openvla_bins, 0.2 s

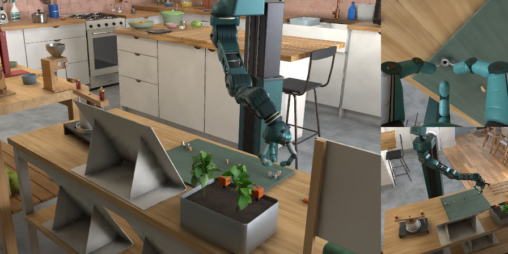R 296 133 1548, 1 96 29, -89 -13 44, 34, tips 0 -25 137, 22 13 136, -22 12 137. Base. Camera 713, 0 -94 -34

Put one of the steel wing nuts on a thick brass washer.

128 129 128 128 128 128 59 128 128 128 128 128 128 128 128 128 128 128 128
